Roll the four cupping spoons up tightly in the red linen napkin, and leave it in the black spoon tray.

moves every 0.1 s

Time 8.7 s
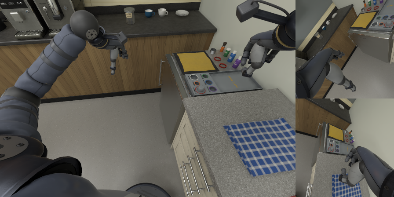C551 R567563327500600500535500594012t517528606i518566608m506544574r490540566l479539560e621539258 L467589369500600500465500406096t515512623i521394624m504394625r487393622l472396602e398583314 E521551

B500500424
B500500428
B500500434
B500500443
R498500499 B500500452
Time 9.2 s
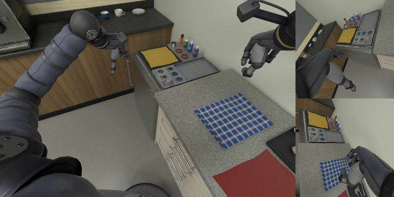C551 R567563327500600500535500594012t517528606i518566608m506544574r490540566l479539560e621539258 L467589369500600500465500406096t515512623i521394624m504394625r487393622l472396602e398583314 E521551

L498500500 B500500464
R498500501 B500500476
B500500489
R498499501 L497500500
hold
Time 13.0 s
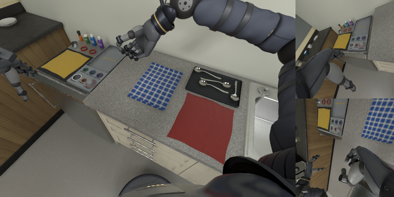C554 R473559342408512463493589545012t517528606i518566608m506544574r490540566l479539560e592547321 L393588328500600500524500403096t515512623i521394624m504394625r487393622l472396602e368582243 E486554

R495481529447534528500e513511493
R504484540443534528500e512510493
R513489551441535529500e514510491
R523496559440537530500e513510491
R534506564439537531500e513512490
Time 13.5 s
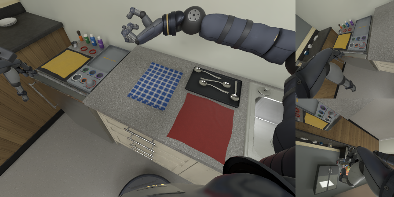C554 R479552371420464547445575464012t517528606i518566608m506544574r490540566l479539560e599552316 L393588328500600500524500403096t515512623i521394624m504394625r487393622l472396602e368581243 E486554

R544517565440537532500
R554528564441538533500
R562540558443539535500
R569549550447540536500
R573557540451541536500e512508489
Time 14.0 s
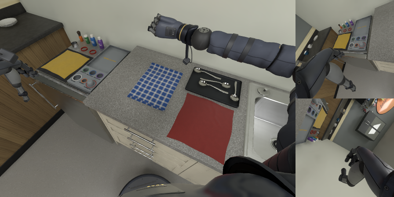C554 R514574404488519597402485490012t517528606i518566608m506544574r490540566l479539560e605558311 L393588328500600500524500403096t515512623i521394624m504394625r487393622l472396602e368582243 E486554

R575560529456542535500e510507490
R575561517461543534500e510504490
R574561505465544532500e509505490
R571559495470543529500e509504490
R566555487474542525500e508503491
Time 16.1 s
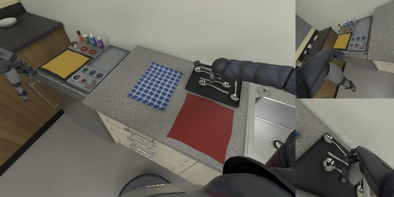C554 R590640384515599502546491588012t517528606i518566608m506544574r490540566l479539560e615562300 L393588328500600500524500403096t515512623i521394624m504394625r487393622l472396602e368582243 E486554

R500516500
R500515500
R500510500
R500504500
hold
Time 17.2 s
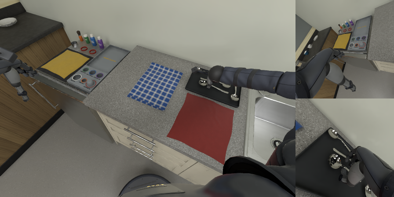C554 R590650383515599502546491588012t517528606i518566608m506544574r490540566l479539560e613566301 L393588328500600500524500403096t515512623i521394624m504394625r487393622l472396602e368582243 E486554

R500502499
hold
hold
hold
R500502500
R500504500
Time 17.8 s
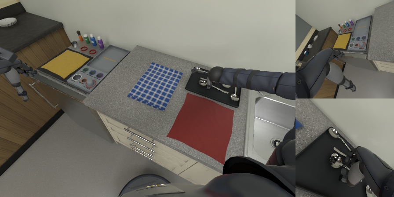C554 R590650383514599502546491588012t517528606i518566608m506544574r490540566l479539560e613567301 L393588328500600500524500403096t515512623i521394624m504394625r487393622l472396602e368582243 E486554

R500506500
R500506500
R500506500
R500506500
R500506500
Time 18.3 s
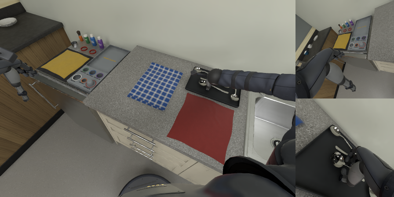C554 R590654383515599502546491588012t517528606i518566608m506544574r490540566l479539560e612568302 L393588328500600500524500403096t515512623i521394624m504394625r487393622l472396602e368582243 E486554

R500505500
R500500500
hold
R501500501t501499501
hold
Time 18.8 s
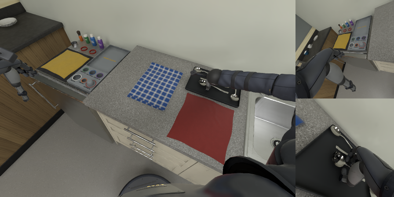C554 R590654383514599502546491588011t517528606i518566608m506544574r490540566l479539560e612568302 L393588328500600500524500403096t515512623i521394624m504394625r487393622l472396602e368582243 E486554

hold
Rt500500501
hold
hold
hold
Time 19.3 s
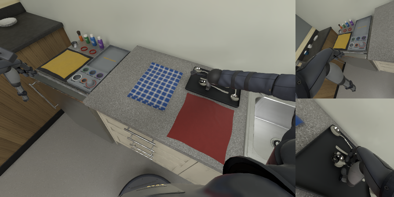C554 R590654383514599502546491588011t518529606i518566608m506544574r490540566l479539560e612568302 L393588328500600500524500403096t515512623i521394624m504394625r487393622l472396602e368582243 E486554

hold
hold
R501497500t500502501i500498500
R502494499t500504500i500495500
R501493500t500505500
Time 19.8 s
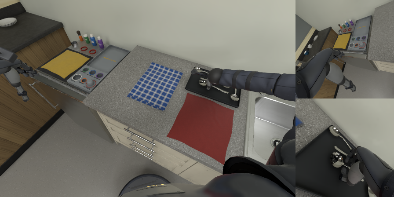C554 R591652383514599502546491588007t518531607i518563608m506544574r490540566l479539560e613568301 L393588328500600500524500403096t515512623i521394624m504394625r487393622l472396602e368582243 E486554

R500495500i501495500
Ri501495500
R500499500i501495500
Rt500502500i500495500
Rt500503500i500495500
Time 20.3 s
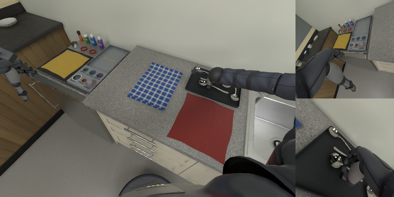C554 R590651383514599502546491588000t518535607i519556608m506544574r490540566l479539560e613567301 L393588328500600500524500403096t515512623i521394624m504394625r487393622l472396602e368582243 E486554

Ri500495500
Rt500503499i501495499
Rt500499499i500499499
Rt500502498i501497498m500500499r500500499l500500498
Rt501504497i501495497m500500497r500500497l501500497
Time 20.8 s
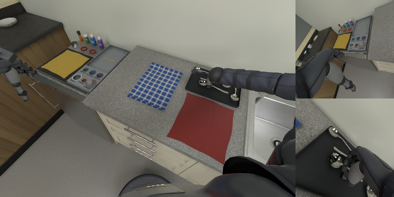C554 R590651383514599502546491588000t518536606i519553608m506544573r490540565l478539559e613567301 L393588328500600500524500403096t515512623i521394624m504394625r487393622l472396602e368582243 E486554

R500499500
R500496499t501506498m500500497r500500497l501501497
R500490499i500496498m500500497r500500497
R500478500t500504499m500500497l500500498
R500469501m500500497r500500497l500500498
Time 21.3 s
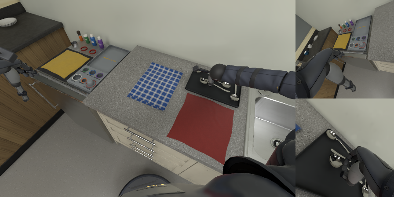C554 R590645383515599502546491588000t518538606i519552608m506544568r490540561l479540555e614565300 L393588328500600500524500403096t515512623i521394624m504394625r487393622l472396602e368582243 E486554

R500477500m500500497l500500498
R500491499
Rm500501498r500501499l500501499
hold
R499500499
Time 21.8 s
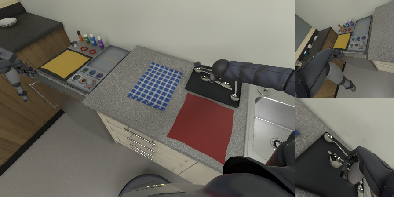C554 R590641383515599502546491588000t518538606i519552608m506545565r490541558l478541553e616563298 L393588328500600500524500403096t515512623i521394624m504394625r487393622l472396602e368582243 E486554

R495499493r499502499
R490497484
R483495470500499500500
R476494458500498500500
R471494451500497500500
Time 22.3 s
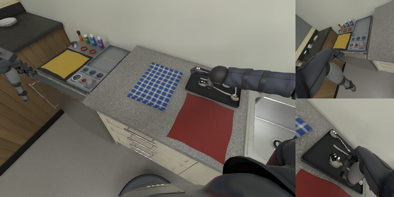C554 R582639368514599503544491589000t518538606i519552608m506545565r490542558l478541553e619562294 L393588328500600500524500403096t515512623i521394624m504394625r487393622l472396602e368582243 E486554

R470495448499497500500
R469498447499497500500e504498494
R469502448499497500500e500501499
R469506448500497500500e497506503
R470511450
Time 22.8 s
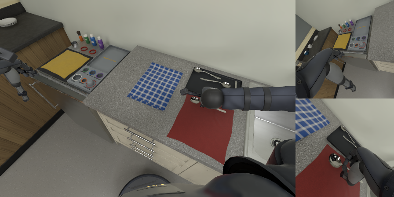C554 R565639341515599504539491591000t518538606i519552608m506545565r490542558l478541553e621563292 L393588328500600500524500403096t515512623i521394624m504394625r487393622l472396602e368582243 E486554

R475517457499498500500
R480521467
R488522480499499500500
R494519490
R498513496
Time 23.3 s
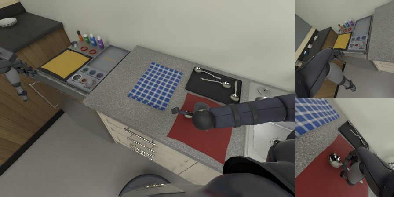C554 R558649328515599503538491592000t518538606i519552608m506545565r490542558l478541553e616571296 L393588328500600500524500403096t515512623i521394624m504394625r487393622l472396602e368582243 E486554

R500507499
hold
R500501500
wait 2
Rt501502499i501497498
Rt500501500i500499500
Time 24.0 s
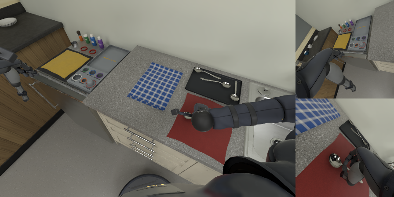C554 R558651328515599503538492592000t518538606i519552608m506545565r490542558l478541553e615572296 L393588328500600500524500403096t515512623i521394624m504394625r487393622l472396602e368582243 E486554

Rt500499500i500501500
Rt500498500i500502500
Rt500496500i499504500
Rt500495500i499505500
Rt499491500i498512500m500499503r500498503l500499502
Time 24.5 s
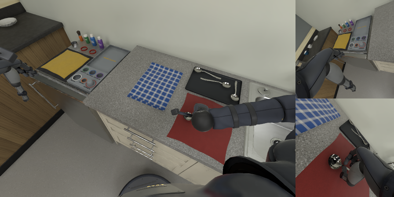C554 R558651328515599503538492592001t518534606i519556608m506545565r490542558l478541553e615572296 L393588328500600500524500403096t515512623i521394624m504394625r487393622l472396602e368582243 E486554

Rt500494500m500499504r500498504l501498503
Rm500500503r501497504l500499502
Rm500500506r500498503l500500502
R500499500r500500502l500500502
R500496500r500500502
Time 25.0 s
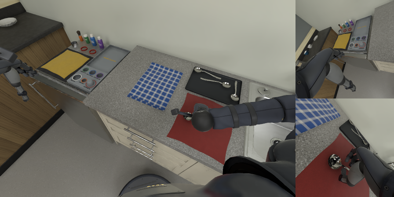C554 R558651328515599503538492592012t518528606i517566608m506544572r490539563l478540556e615572296 L393588328500600500524500403096t515512623i521394624m504394625r487393622l472396602e368582243 E486554

R501491502m500500502l501500502
R506483508r500500502
R514477515l500500502
R523477527500501500500r500501501
R531482537r500501501
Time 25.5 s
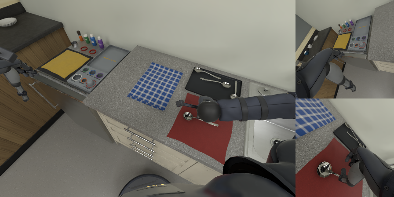C554 R564642335515599503538492592012t518528606i517566608m506544574r490539565l478539559e620566292 L393588328500600500524500403096t515512623i521394624m504394625r487393622l472396602e368582243 E486554

R537487545500502500500
R540491548l501500500
R540495548501502500500
R539498548501502500500e502493499
R539501548e497497506
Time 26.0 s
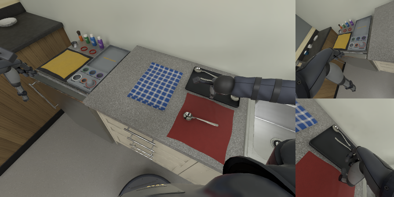C554 R582638357515599502541492591012t518528606i517566608m506544574r490540566l479539559e624559287 L393588328500600500524500403096t515512623i521394624m504394625r487393622l472396602e368582243 E486554

R539505548500502500500e494500511
R539508547
R537509545501502499500
R531513537
R522516526
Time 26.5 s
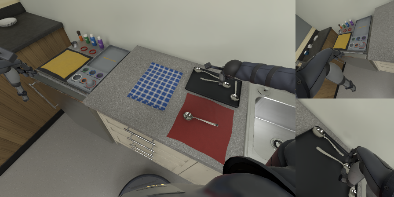C554 R604642384515599502544492589012t518528606i517566608m506544574r490540566l479539559e619561294 L393588328500600500524500403096t515512623i521394624m504394625r487393622l472396602e368582243 E486554

R512515514
R504512505
R500506501500500500500
hold
hold
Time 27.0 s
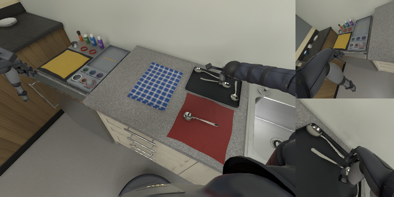C554 R607646388515599502544492589012t518528606i517566608m506544574r490540566l479539559e617564297 L393588328500600500524500403096t515512623i521394624m504394625r487393622l472396602e368582243 E486554

R500506500t500504501i501495500
R500512500
R500512500t500504500i501495500
R500508500i501495500
Rt499502500i500495500
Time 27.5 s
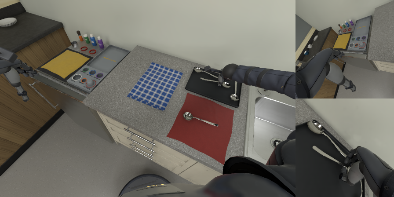C554 R607651388515599502544492589005t518532606i518560608m506544574r490540566l479539559e615566298 L393588328500600500524500403096t515512623i521394624m504394625r487393622l472396602e368582243 E486554

Ri500495500
Rt500503500i500495500
R500500500t500503500i500495500
Rt501504499i501495499
Rt500503500
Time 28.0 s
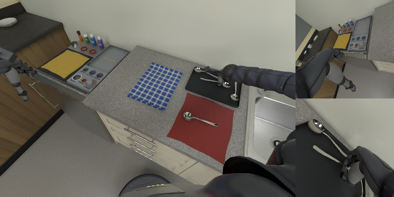C554 R607651388515599502544491589000t517536607i519553609m506544574r490540566l479539559e615566299 L393588328500600500524500403096t515512623i521394624m504394625r487393622l472396602e368582243 E486554

Rt500500499
Rt501502497i501496497m500500498r500500498l500500498
Rt501504496i501495496m500500497r500500497
Rt501505497m500500497l501500497
R500496500t500505498i500495498m500500497r500500497
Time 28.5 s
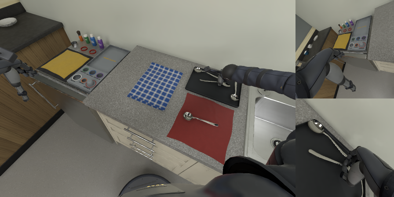C554 R607651388515599502544492589000t518536605i520552607m506544572r490540563l479539557e615566299 L393588328500600500524500403096t515512623i521394624m504394625r487393622l472396602e368582243 E486554

R500491500t500505499m500500497r500500497l501500498
R500484500t500503500i500497500m500500497r500500497l500500498
R499478500i501497498m500500497r500500497l500500498
R500475500t501503499i501496497m500500497r500501498
R500477499
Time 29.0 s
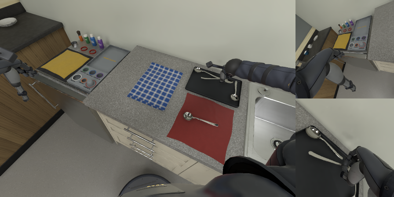C554 R607642388515599502544491589000t517537606i519551608m507544567r491540559l479540554e618563296 L393588328500600500524500403096t515512623i521394624m504394625r487393622l472396602e368582243 E486554

R500486500r499502499l500501499
R500495500
R500500500
hold
R500500499
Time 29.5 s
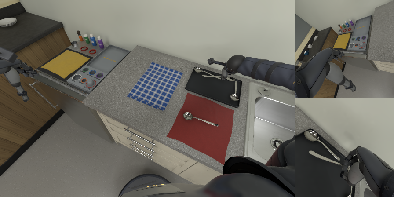C554 R607639388515599502544492589000t518537606i519551608m507544566r490542558l479541553e618562295 L393588328500600500524500403096t515512623i521394624m504394625r487393622l472396602e368582243 E486554

R496499491
R492498482501500501500
R486497467
R482497454501499502500
R478497446501499503500
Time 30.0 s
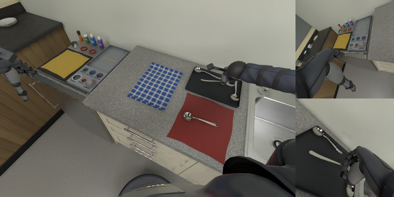C554 R601638375513599504544491589000t518537606i519551608m507544566r490542558l479541553e624559287 L393588328500600500524500403096t515512623i521394624m504394625r487393622l472396602e368582243 E486554

R477497443501499503500
R476498442501499503500
R476501442501499504500
R476503443501499504500
R476505443500500503500
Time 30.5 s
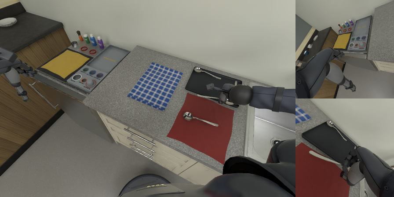C554 R589638345507599507543490590000t518537606i519551608m507544566r490542558l479541553e630553273 L393588328500600500524500403096t515512623i521394624m504394625r487393622l472396602e368582243 E486554

R476508443500500503500
R477511445501499503500
R480516453501499503500
R484520463
R490521477
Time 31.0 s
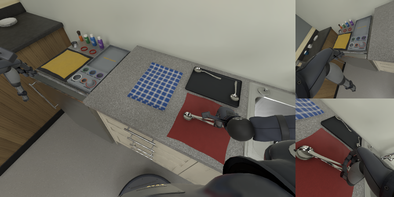C554 R577644318503600509542491590000t518537606i519551608m507544566r490542558l479541553e630554272 L393588328500600500524500403096t515512623i521394624m504394625r487393622l472396602e368582243 E486554

R495519489
R499514496
R500508499
hold
hold
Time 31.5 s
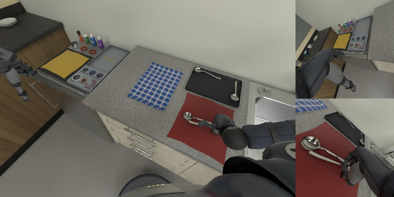C554 R576651315503600509542491590000t518537606i519551608m507544566r490542558l479541553e629559275 L393588328500600500524500403096t515512623i521394624m504394625r487393622l472396602e368582243 E486554

hold
hold
Rt500502500i500498499
Rt501500500i500499500
Rt500498500i500502500
Rt500497500i500503500
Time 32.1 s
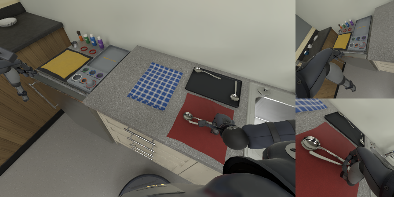C554 R576651315503600508542491590000t518537606i519551609m507544566r490542558l479541553e629559275 L393588328500600500524500403096t515512623i521394624m504394625r487393622l472396602e368582243 E486554

Rt500495501i500505500
Rt500493501i499511500m500500502r500500502l500500502
Rt500493500i499512499m500500505r500500503l500500503
Rt500496500i499509499m500500506r500500504
Rm500500505
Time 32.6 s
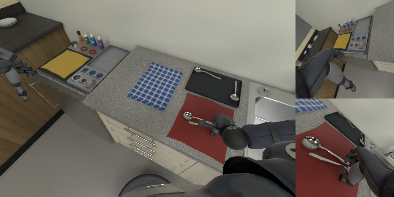C554 R576651315503600509542491590011t518528606i518565608m507544570r490542561l478541556e629558275 L393588328500600500524500403096t515512623i521394624m504394625r487393622l472396602e368582243 E486554

Ri499501500m500500503r500500502l500500502
R500498500m500500502r500500502
R500495500r500500502
R500488504
R501481512r500499501l501499501
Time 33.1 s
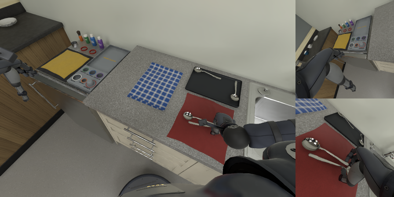C554 R576648316503600509542491590012t518528607i517566608m507543574r490541564l478541558e629557274 L393588328500600500524500403096t515512623i521394624m504394625r487393622l472396602e368582243 E486554

R503478525r500499501
R505480539499501499500
R507485550499501498500r500499501l500499501
R507490556499501498500
R508493559499501498500
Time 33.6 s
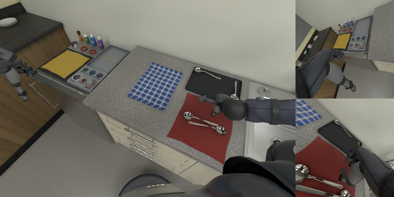C554 R579639337505600507543492590012t518528607i517566608m507543574r490540566l478539559e629556276 L393588328500600500524500403096t515512623i521394624m504394625r487393622l472396602e368582243 E486554

R508494559499501498500
R507496559500501497500
R507497559500502497500
R508500559499502497500e482511531
R508502559e479510532
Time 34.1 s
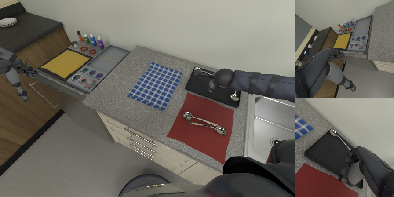C554 R583638369509599504545492589012t518528607i517566608m507543574r490540566l478539560e621563291 L393588328500600500524500403096t515512623i521394624m504394625r487393622l472396602e368582243 E486554

R507504559500501498500e476510533
R508505558500501497500e472511534
R508506557500501497500e468512534
R508508556499501497500e463512534
R506511549
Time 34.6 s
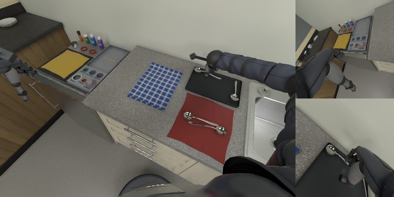C554 R588640400513599502547492588012t518528607i517566608m507544574r490540566l478539560e605568309 L393588328500600500524500403096t515512623i521394624m504394625r487393622l472396602e368582243 E486554

R505514538501501498500
R504515524
R502512510
R501508502
hold
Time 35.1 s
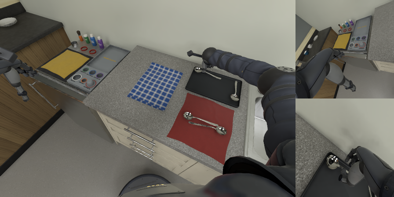C554 R589646412514599502547491588012t518528607i517566608m507544574r490540566l478539560e594573316 L393588328500600500524500403096t515512623i521394624m504394625r487393622l472396602e368582243 E486554

hold
hold
R501506500t500504500i501496500
R501511500t500505500i501495500
R500512500499499500500
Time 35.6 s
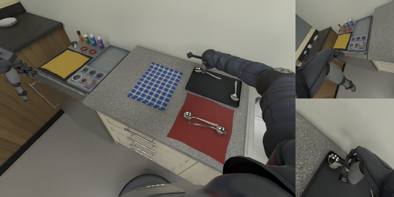C554 R589649412515599502547491588007t518531607i518563608m507544574r490540566l478539560e593575316 L393588328500600500524500403096t515512623i521394624m504394625r487393622l472396602e368582243 E486554

R500508500i500495500
R500504500500500500500t500501500i500495500
Rt500502500i500495500
Rt500503500i501495500
Rt500503500i501495500
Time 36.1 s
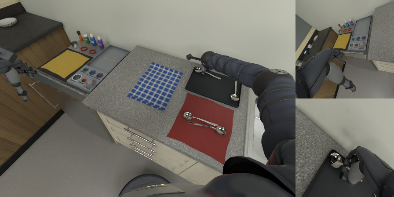C554 R589651412515599502547491588000t518535607i519556608m507544574r490540566l478539560e592576317 L393588328500600500524500403096t515512623i521394624m504394625r487393622l472396602e368582243 E486554

Rt500503500i501495500
Rt500501500i500499500
Rt500501498i500499498
Rt500503497i500496497m500500497r500500497l501501498
Rt501504497i501495497l501501497
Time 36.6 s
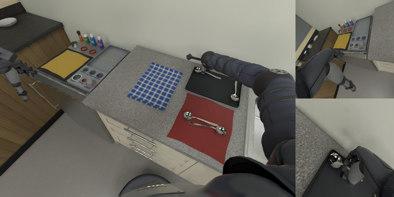C554 R589651412515599502547491588000t518536606i519553607m507544572r490540565l479539558e592576317 L393588328500600500524500403096t515512623i521394624m504394625r487393622l472396602e368582243 E486554

R500499500t501505498i501495498m500500497r500500497
R500496500m500500497r500500497l501500498
R500490500t500505498m500500497r500500497l501500498
R500478500t500503499i500497499m500500497l500500498
R500469500m500500497r500500497l500500498
